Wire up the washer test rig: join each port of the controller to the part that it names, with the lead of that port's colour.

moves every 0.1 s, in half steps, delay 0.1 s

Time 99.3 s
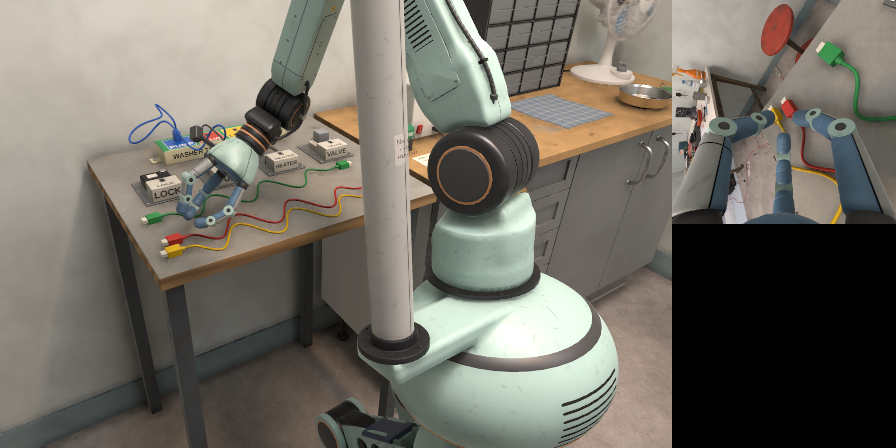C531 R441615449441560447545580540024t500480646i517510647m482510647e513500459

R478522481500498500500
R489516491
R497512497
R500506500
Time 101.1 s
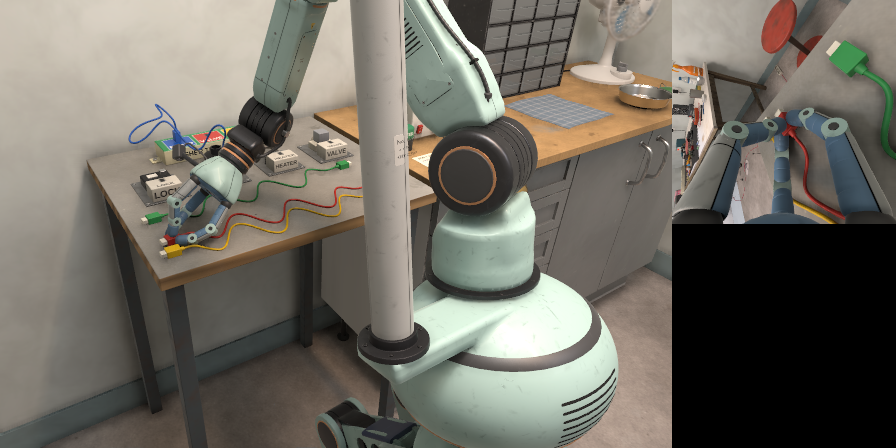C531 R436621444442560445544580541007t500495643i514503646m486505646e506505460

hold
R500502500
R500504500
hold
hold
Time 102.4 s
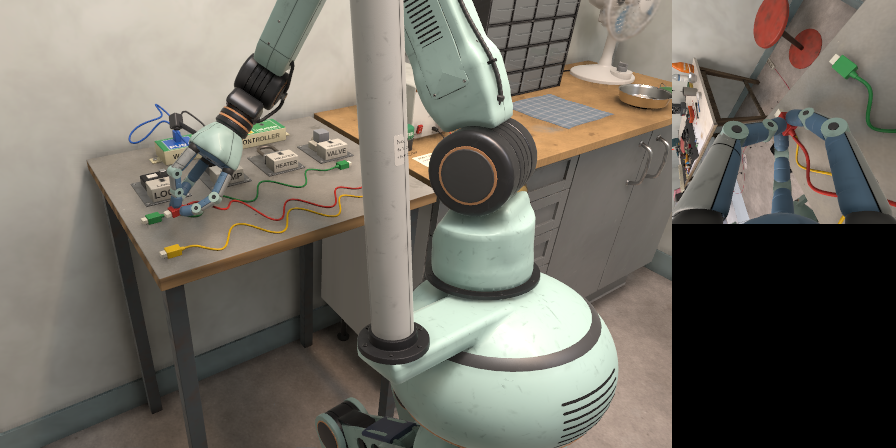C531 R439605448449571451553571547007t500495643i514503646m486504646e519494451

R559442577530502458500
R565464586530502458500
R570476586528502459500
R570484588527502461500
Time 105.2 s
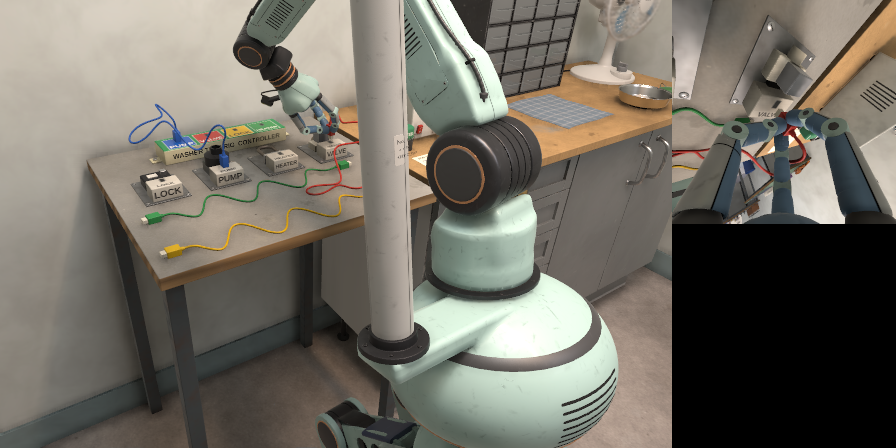C531 R500607537556578527563438547007t500495643i514503646m486504646e512507468

R503510503503502510500
R503514503502502506500
R501514502501502504500
R500512500
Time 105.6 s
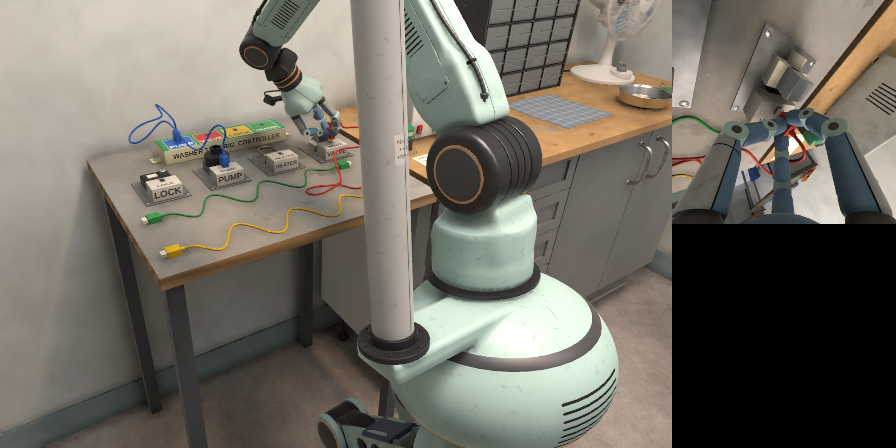C531 R501610538552581528567441545007t500495643i514503646m486504646e513506468

R500510500
R502512499
R502512501
R502514501
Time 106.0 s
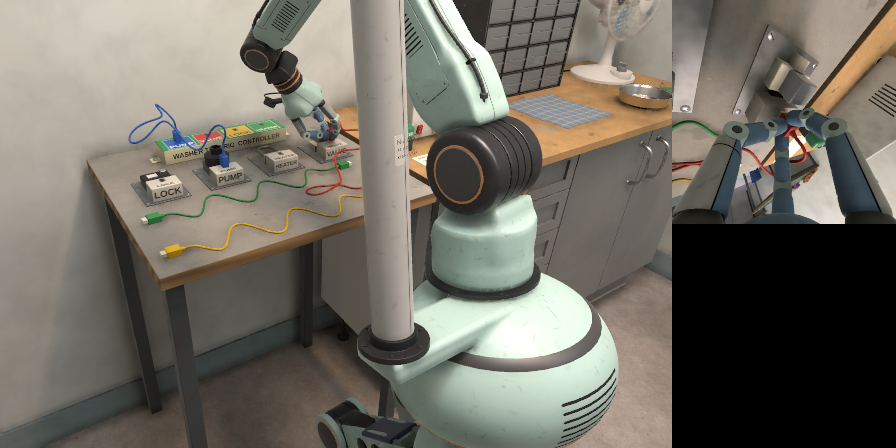C531 R501611537552581528568441544007t500495642i514504646m486505646e513506469

hold
R502512501
R502512501
hold
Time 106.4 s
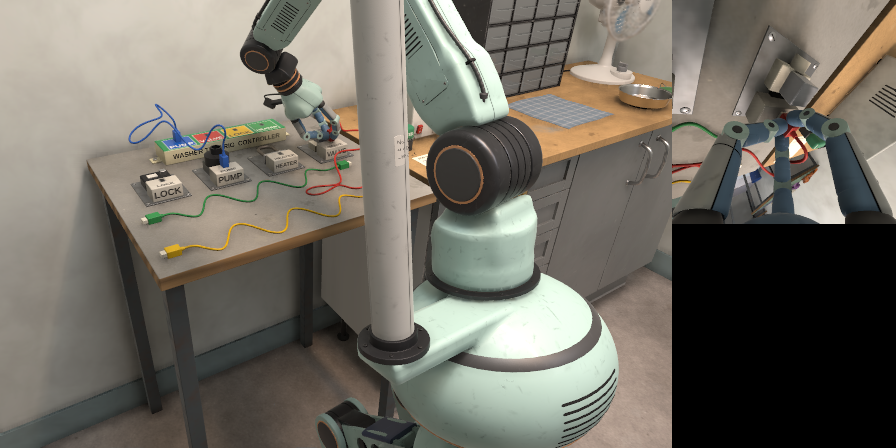C531 R500612538552581528568441544006t500496642i514504646m486505646e513507469

hold
R502516501t500509495i475489484m524489485
R502518501t500509494i474489483m525488483
R502520501t500509494
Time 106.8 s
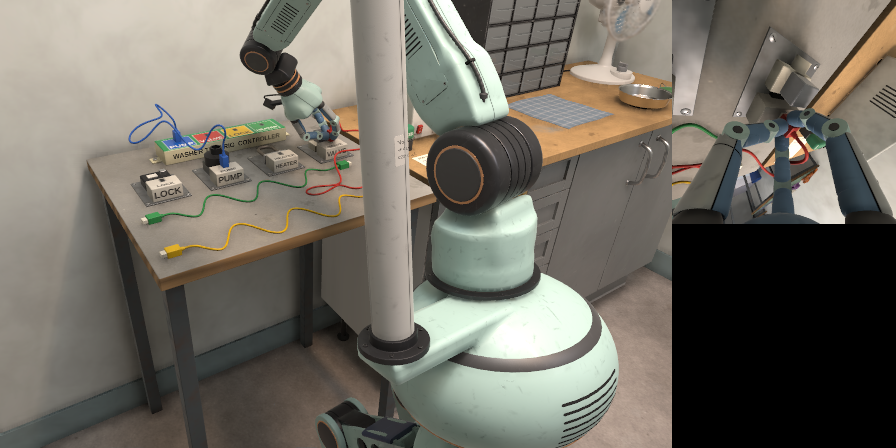C531 R500612538552581528568441544006t500497641i514505646m486505646e513507469

R504524501i474488483
R504522501
R504522501t500508495
hold
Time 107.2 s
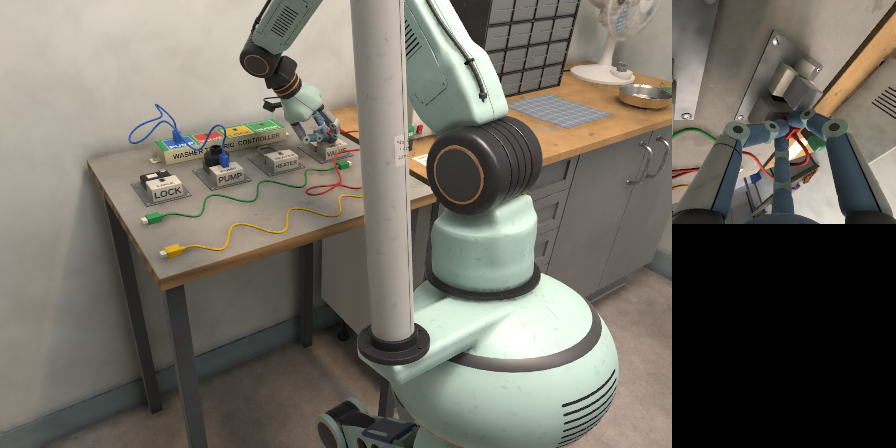C531 R500613538552581528568441544005t500498640i513505646m486505645e512508470

hold
R507518502
hold
Rt500505498i480490489m520491489
R507512502t500502499i493496497m507497497
R507508502t500499500i501500500m499500500
R507504502t500497500i502502500m498502500
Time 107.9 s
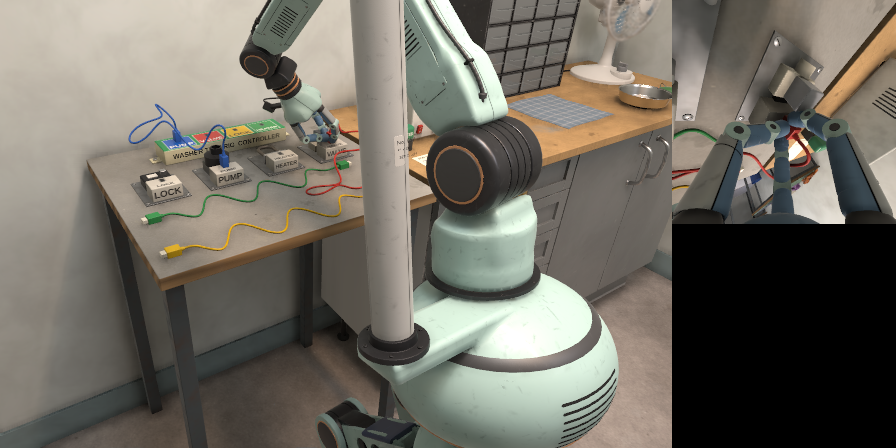C531 R500614537552581528568441544005t500499640i514505646m486505646e512508470

R505496503t500495500i504502500m496503500
R502484499
R496466495i503503500
R493442491505494505500t500499500i501501500m501500500
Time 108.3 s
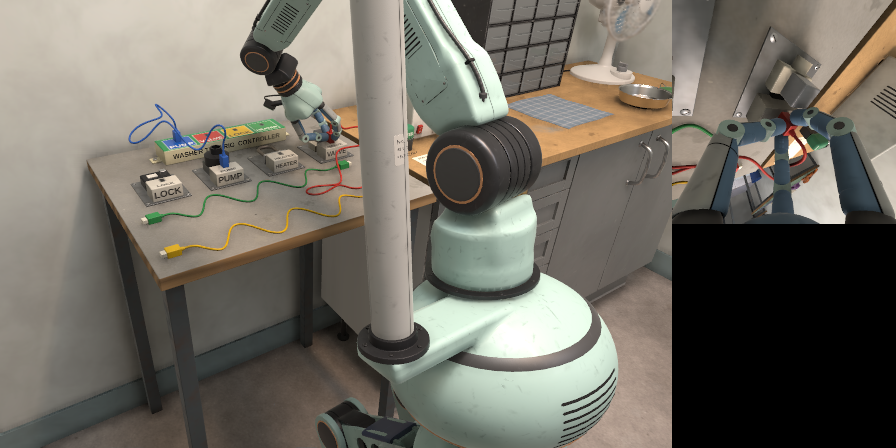C531 R500611537552581528568442544014t500494640i517507646m482507646e513507469

R494426487508484508500t500494502i500501500m501501500
R500432479495468497500t500491505i500501501m501502501
R505448472481452483500t500490505i500502501
R508466469474444474500t500492504m500502501
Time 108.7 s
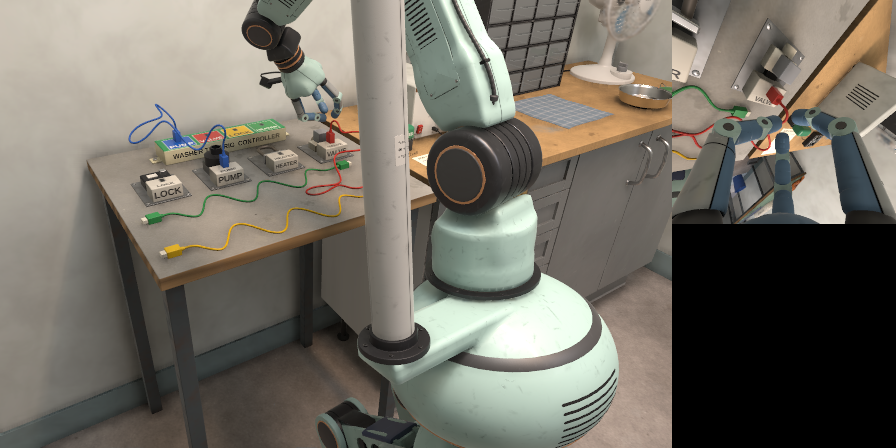C531 R500597534546581536559442556019t500487643i518509646m482508646e519498460

R509474466472444473500t500495502
R508482462469444471500t500497501m500501500
R506488463469444469500t500498501
R508492462468444467500
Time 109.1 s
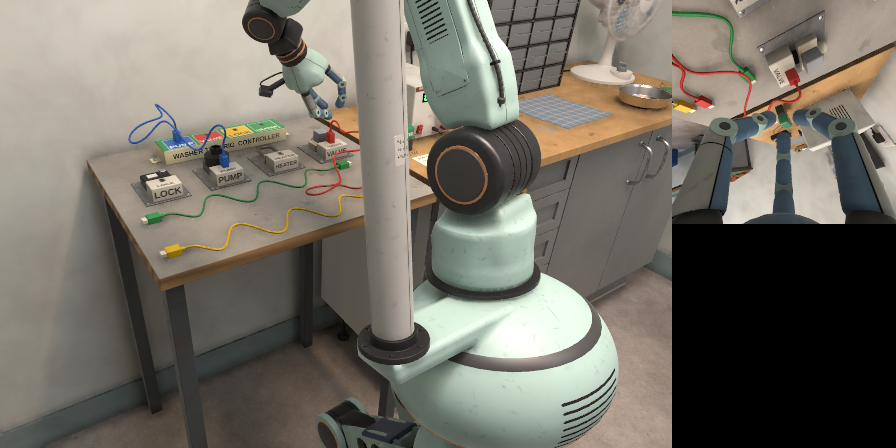C531 R501592527546580538523448582024t500481646i518510647m482510647e524493454

R510494462466444468500
R510494460466444466500
R508496460466444466500
R508498460466444466500
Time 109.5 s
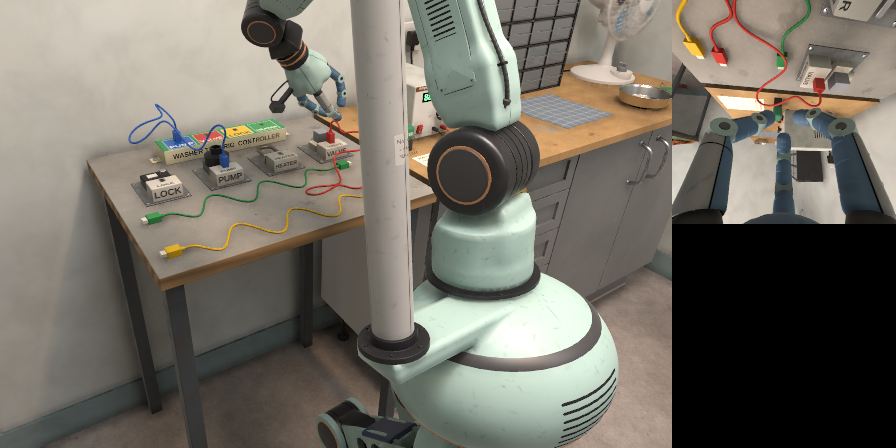C531 R503590518550577540468474591025t500480647i518510647m482510647e526490449

R510500460465442464500
R510502460465442464500
R510502460463444465500
R510502460463442463500
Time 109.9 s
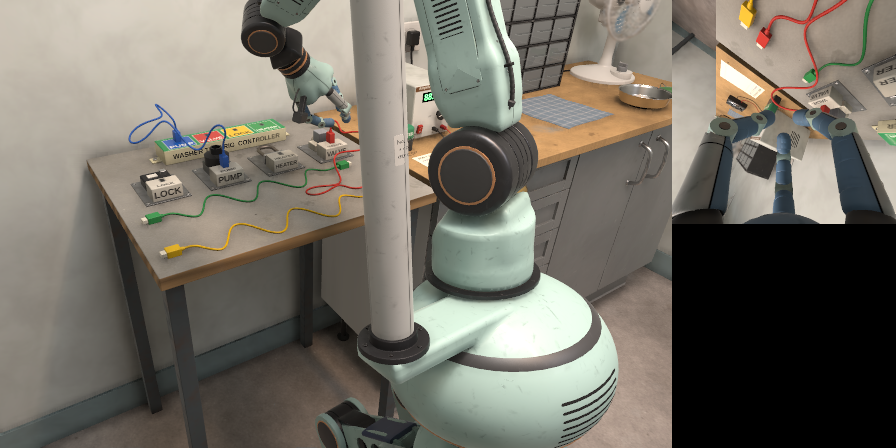C531 R505590509552574542429509570025t500480647i518510647m482510647e528488446

R510506460463444463500
R509510458462444461500
R509514456462442459500
R510524456458440454500
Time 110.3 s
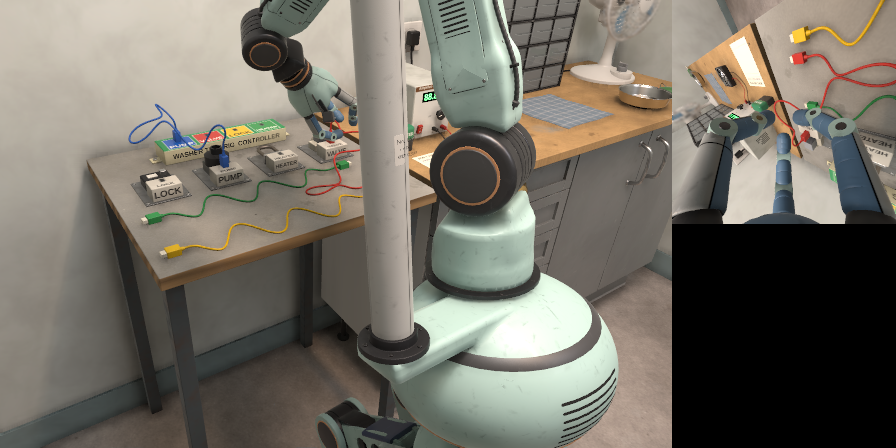C531 R508592500554571545416547527025t500480647i518510647m482510647e529487443

R511536457457444452500
R510556462459452449500
R510570470461462451500
R509562489473482464500
